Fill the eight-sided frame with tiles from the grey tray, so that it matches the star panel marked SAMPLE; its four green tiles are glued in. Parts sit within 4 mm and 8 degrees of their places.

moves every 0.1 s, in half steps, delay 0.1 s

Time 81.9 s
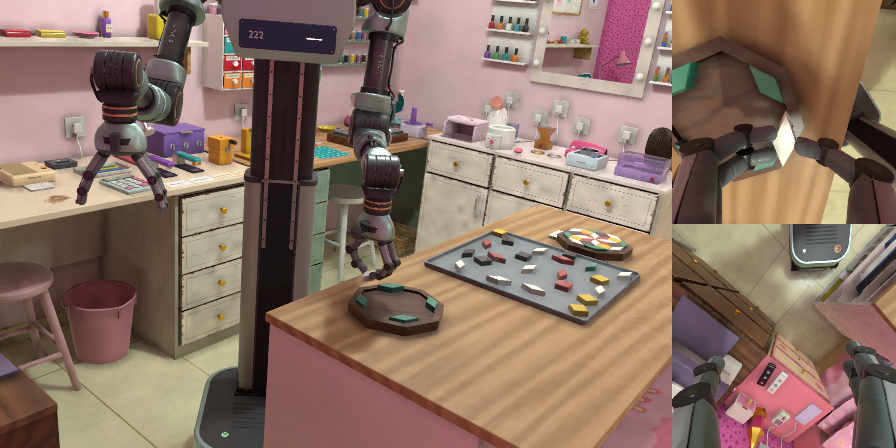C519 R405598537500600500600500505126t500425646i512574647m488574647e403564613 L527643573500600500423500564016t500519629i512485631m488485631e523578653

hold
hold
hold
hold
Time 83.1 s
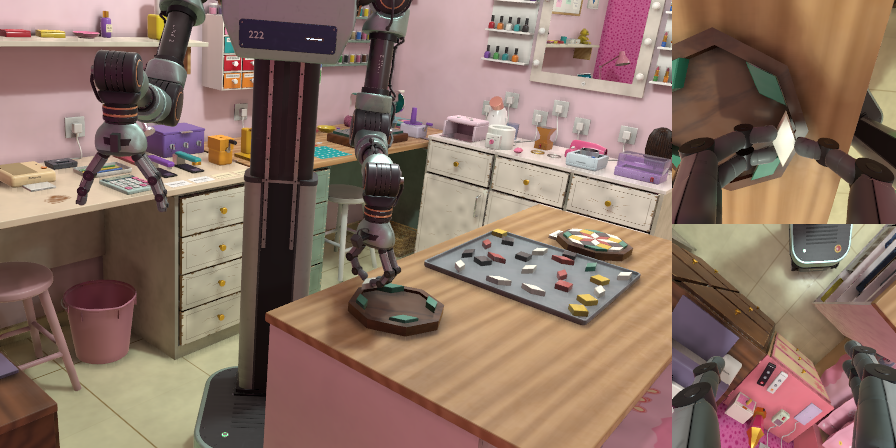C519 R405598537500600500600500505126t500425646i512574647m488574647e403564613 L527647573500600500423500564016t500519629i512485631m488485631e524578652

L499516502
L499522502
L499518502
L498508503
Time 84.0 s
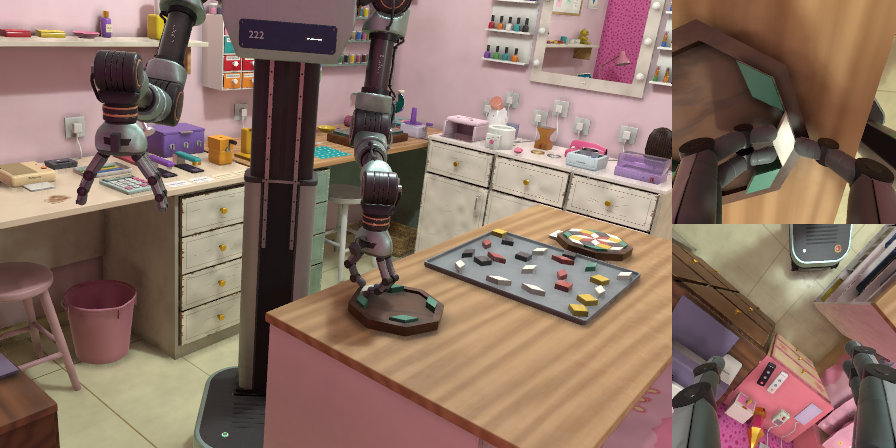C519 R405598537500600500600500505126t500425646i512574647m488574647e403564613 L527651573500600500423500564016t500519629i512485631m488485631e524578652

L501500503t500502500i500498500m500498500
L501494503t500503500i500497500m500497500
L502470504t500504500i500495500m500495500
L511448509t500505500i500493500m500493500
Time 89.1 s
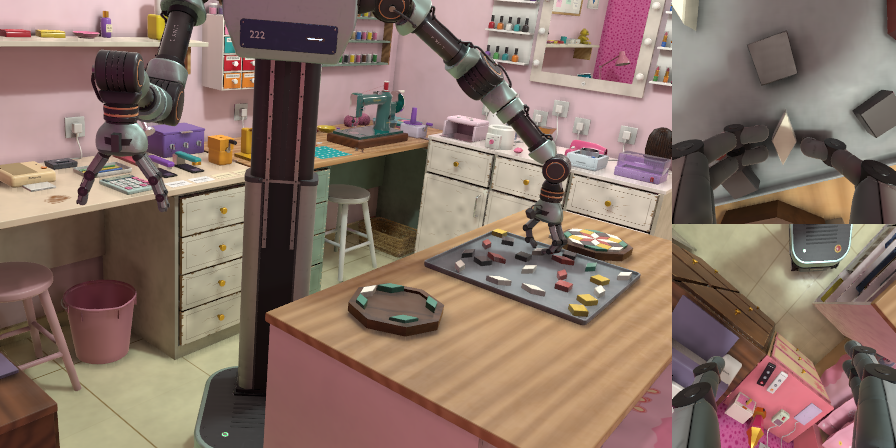C519 R405598537500600500600500505126t500425646i512574647m488574647e403564613 L650655665500600500451500587030t500525629i512477631m488477631e594542681

L497496501
hold
Lt500494500i500505500m500505500
Lt500493500
Li500505500m500505500
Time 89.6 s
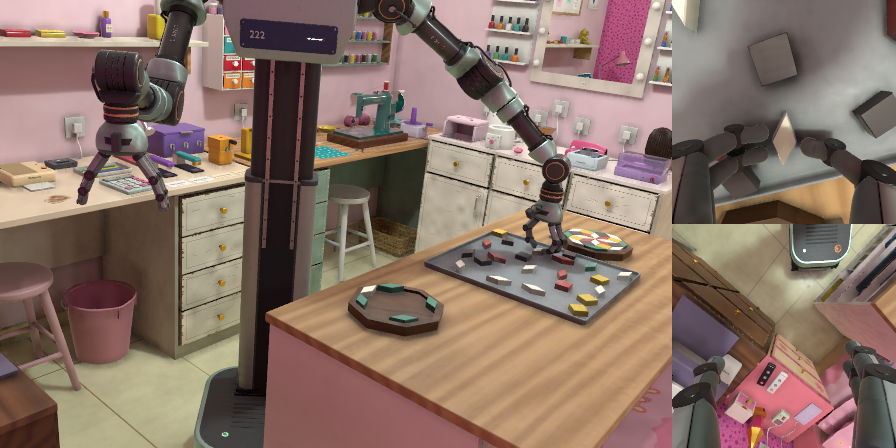C519 R405598537500600500600500505126t500425646i512574647m488574647e403564613 L650654664500600500451500587028t500523630i512478631m488478631e594542682

Lt500497500i500505500m500506500
Lt500498500i500505500m500506500
Lt500498500i500505500m500506500
Lt500501499i500501499m500501499
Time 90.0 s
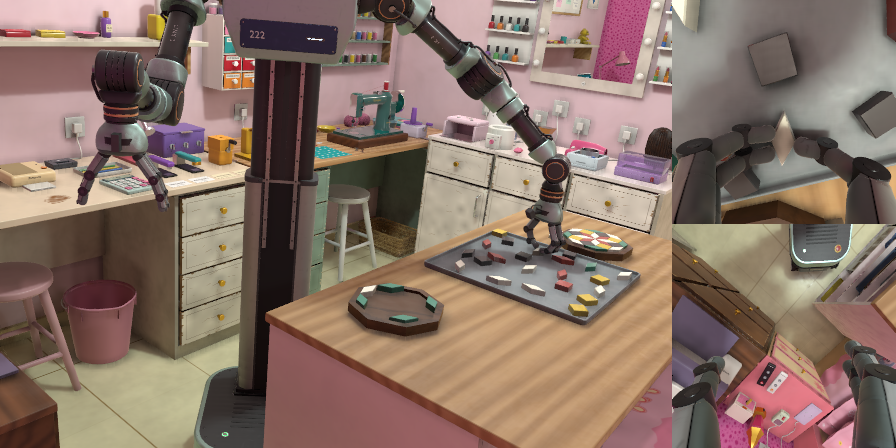C519 R405598537500600500600500505126t500425646i512574647m488574647e403564613 L650654664500600500451500587016t500518630i512485631m488485632e594542682

Lt500498498i500502498m500503498
Lt500495496i500504497m500505496
Lt500492496i500505497m500506497
hold
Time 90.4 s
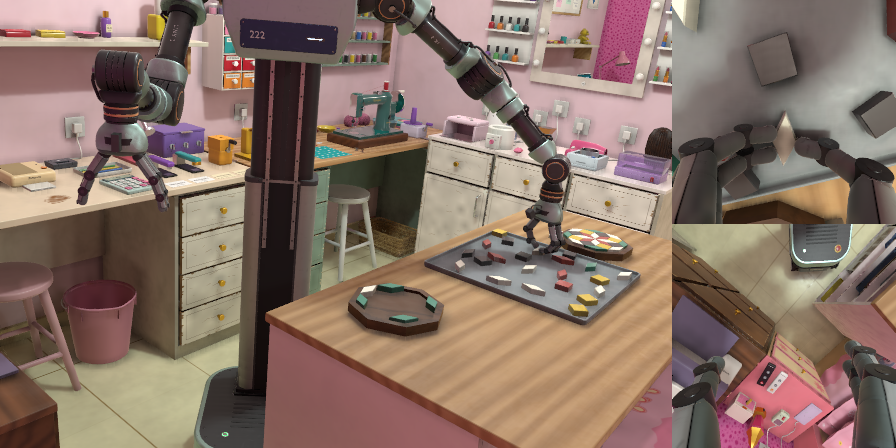C519 R405598537500600500600500505126t500425646i512574647m488574647e403564613 L650654664500600500451500587016t500519629i512485630m488486631e594542682

Lt500491496i500507498m500507497
hold
L499496502i500507497
L499490502
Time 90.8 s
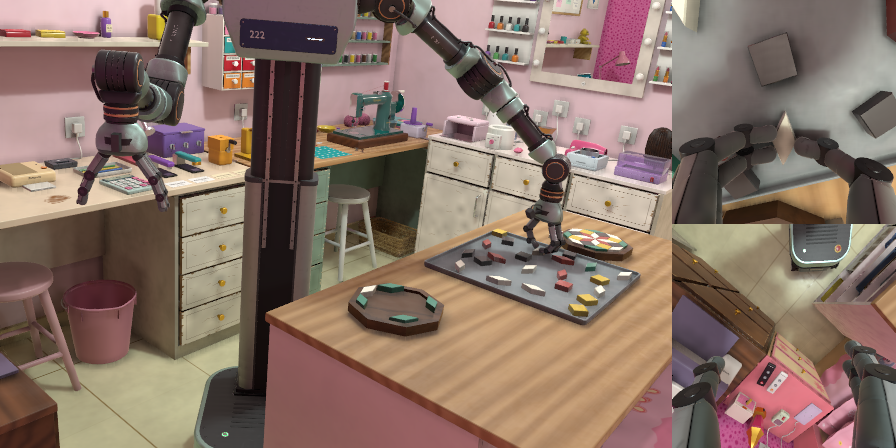C519 R405598537500600500600500505126t500425646i512574647m488574647e403564613 L650654664500600500451500587016t500518630i512485631m488485631e594542682

L499464502
L495442497
L473440471500498500500
L446458443499494502500
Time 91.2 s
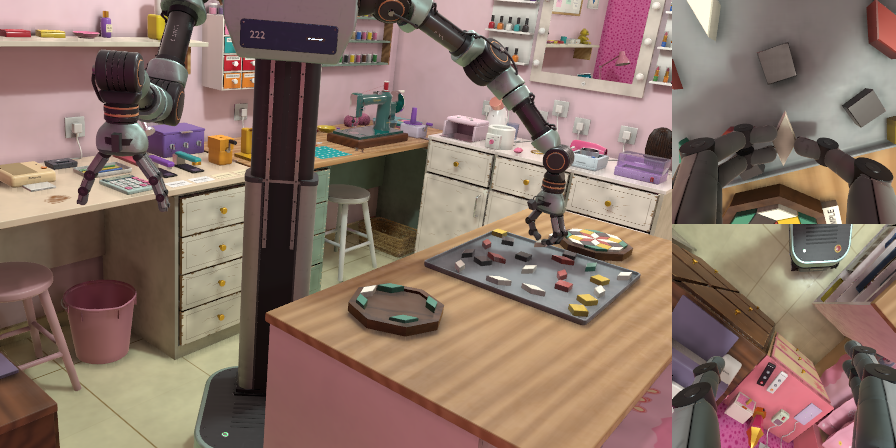C519 R405598537500600500600500505126t500425646i512574647m488574647e403564613 L650646663501600500451500587016t500518630i512485631m488486631e598533686

L429478425499492502500
L423490415499492502500
L425496413500492500500
L425496416500492500500
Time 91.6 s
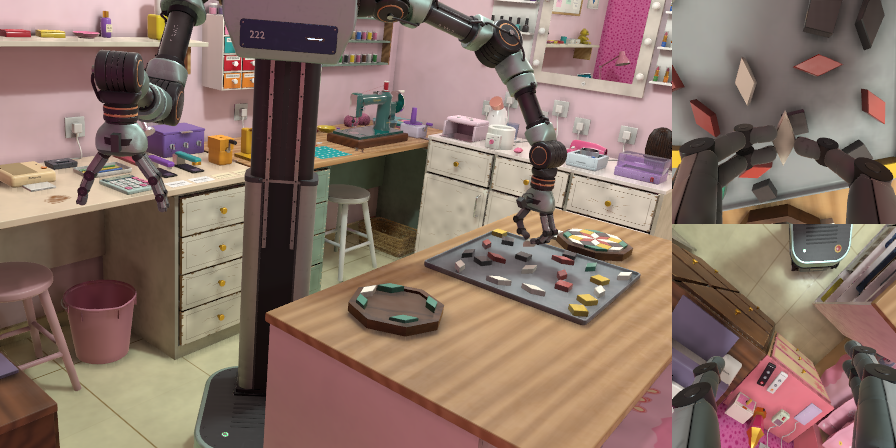C519 R405598537500600500600500505126t500425646i512574647m488574647e403564613 L636643647500600500447500585016t500518630i512485631m488485631e603521684

L425496416497492501500
L423496415497492501500
L423498415499490502500
L425498413500490500500
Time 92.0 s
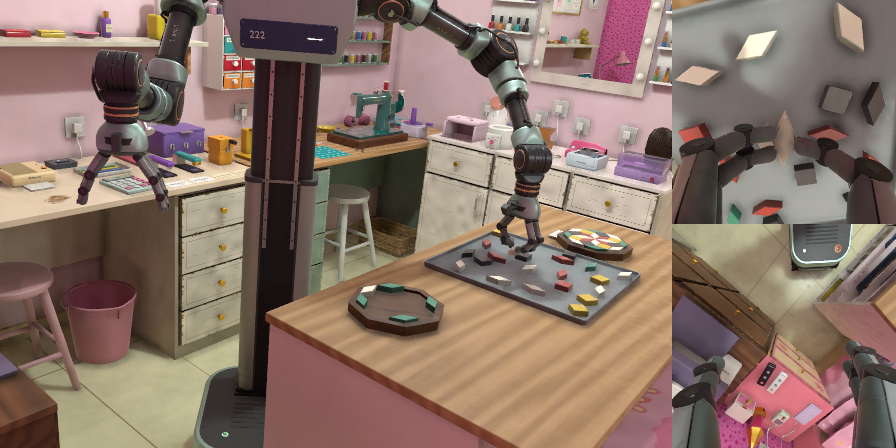C519 R405598537500600500600500505126t500425646i512574647m488574647e403564613 L620643628500600500442500581016t500518630i512485631m488485631e601528683

L425498413500492500500
L425496413500492500500
L425496416500492500500
L427498417498492499500
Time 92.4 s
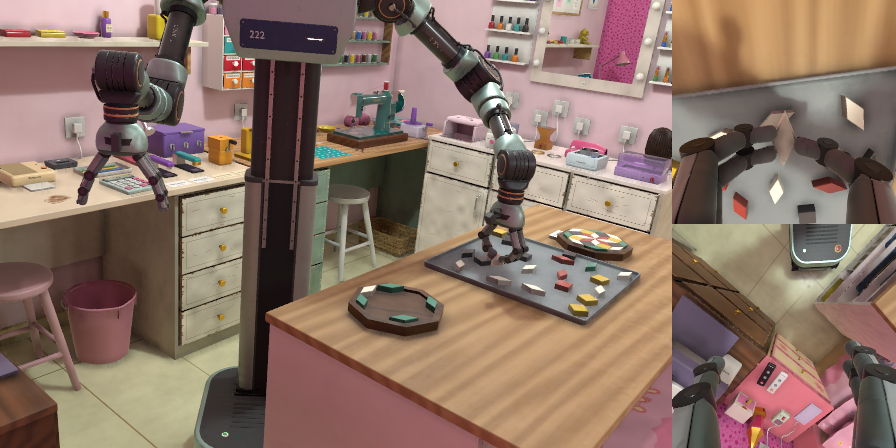C519 R405598537500600500600500505126t500425646i512574647m488574647e403564613 L605642609500600500436500577016t500518630i512485631m488485631e592545680

L425498416498492499500
L423498415500492500500
L424498417500492500500
L423498415500492500500
